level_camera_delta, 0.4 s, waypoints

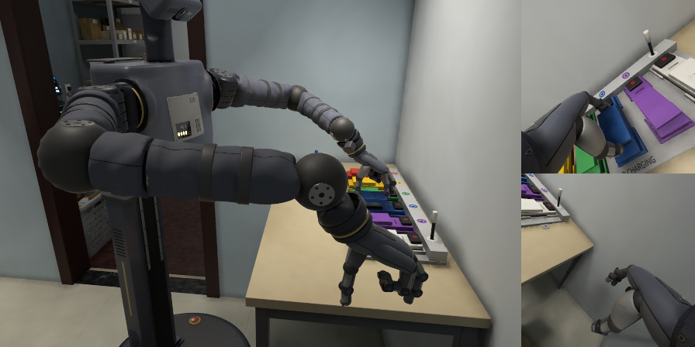R 172 363 457, 0 100 -1, 99 0 13, 79, tips 15 0 125, 24 93 126, 6 94 126, -10 40 66, -21 39 60. L 342 446 1038, 0 100 0, -99 0 17, 72, tips 16 -5 125, 24 -93 128, 6 -91 125, -10 -43 56, -22 -42 51. Base. Camera 1346, 0 34 94, 100 1 0

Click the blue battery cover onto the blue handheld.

R500500500500500500501i500500500m500500500l500500500 L503511505501497500485t503452489i499516501m500526495r500500500l501501501 B500500500
